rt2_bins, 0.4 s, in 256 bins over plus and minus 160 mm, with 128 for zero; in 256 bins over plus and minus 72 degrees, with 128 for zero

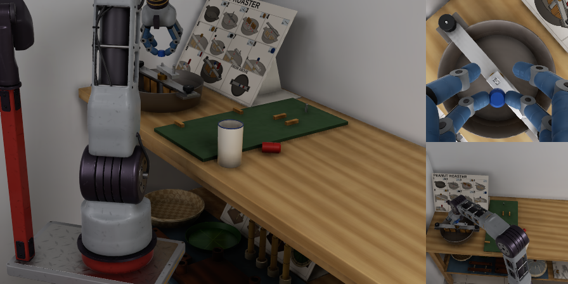R 885 87 161, 41 7 -91, 17 -99 1, 35, tips 18 -25 146, 18 26 147, -18 16 145, -18 -16 144. Camera -901 -531 656, 89 23 -38, 26 -97 2

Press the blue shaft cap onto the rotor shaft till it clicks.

0 140 131 118 128 125 128 185 128 128 128 128 128 128 128 128 128 128 128 128
